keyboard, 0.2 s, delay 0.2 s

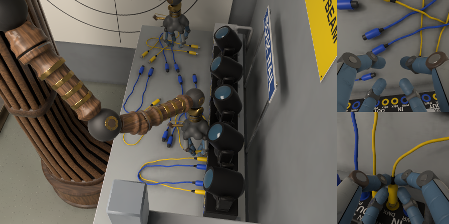R 148 1321 698, 9 93 -36, 78 16 60, 19, tips 0 -17 178, 18 0 178, 2 22 178, -22 -1 178. L 66 1233 1308, 9 100 -3, -48 7 88, 43, tips 0 32 179, 31 0 178, 0 -31 178, -31 0 179. Base. Camera 1391, 1 82 57, 100 -2 0

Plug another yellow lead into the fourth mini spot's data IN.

R> k1 q2 l5 x19 thumb 0 5 -5 index -6 0 -7 middle 0 -6 -7 ring 6 0 -7 L> x1
